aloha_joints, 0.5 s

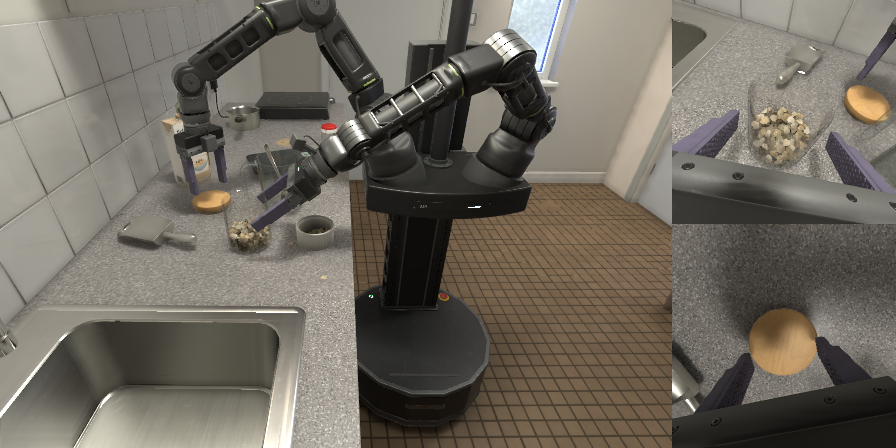R joints -54 -10 -121 97 -17 60 63, 175 -653 69, 0 0 -100, -81 58 0, 79. L joints -48 64 18 79 6 9 -40, 342 -483 86, 6 -79 -60, -100 -8 0, 110. Torso joints 574. Camera 1066 -309 506, -85 -1 -53, -1 100 0
[-0.831, 1.121, 0.313, 1.380, 0.097, 0.161, -0.698, 1.00, -0.938, -0.166, -2.118, 1.688, -0.304, 1.050, 1.091, 0.72, 0.574]

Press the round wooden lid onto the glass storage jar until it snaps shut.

[-0.860, 1.201, 0.300, 1.282, 0.093, 0.173, -0.692, 1.00, -0.969, -0.222, -2.129, 1.714, -0.372, 1.002, 1.141, 1.00, 0.574]
